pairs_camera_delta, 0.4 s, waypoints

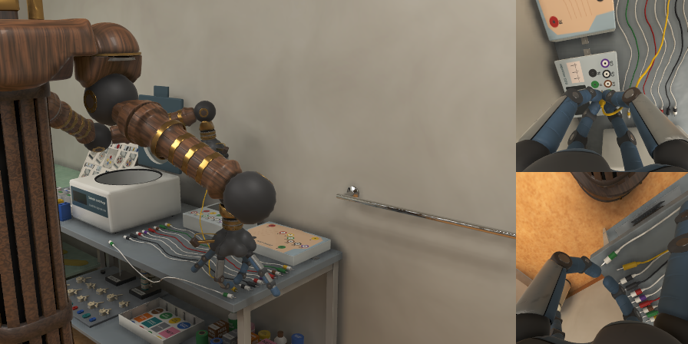R -71 331 1618, 0 97 24, 55 -20 81, 12, tips 0 -16 163, 146 0 157, 0 16 163, -145 0 158. L -168 48 2139, 11 97 22, -13 23 -96, 5, tips 0 12 178, 12 0 178, 0 -13 179, -13 0 178. Base. Camera 755, -1 -97 -24

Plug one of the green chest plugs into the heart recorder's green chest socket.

R: position x=+0 y=+0 z=+0 rotation rx=+0.0 ry=+0.0 rz=+0.0 grip=+1 thumb thumb_x=+0 thumb_y=+0 thumb_z=+1 index index_x=+0 index_y=+0 index_z=-1 middle middle_x=+0 middle_y=+1 middle_z=+0 ring ring_x=+0 ring_y=+0 ring_z=+0 | L: position x=-17 y=+18 z=+69 rotation rx=+0.8 ry=-9.8 rz=+3.0 grip=-5 thumb thumb_x=+0 thumb_y=-35 thumb_z=-28 index index_x=-47 index_y=+0 index_z=-45 middle middle_x=+0 middle_y=+50 middle_z=-47 ring ring_x=+49 ring_y=+0 ring_z=-46 | base forward=+0 left=+0 turn_left=+0.0
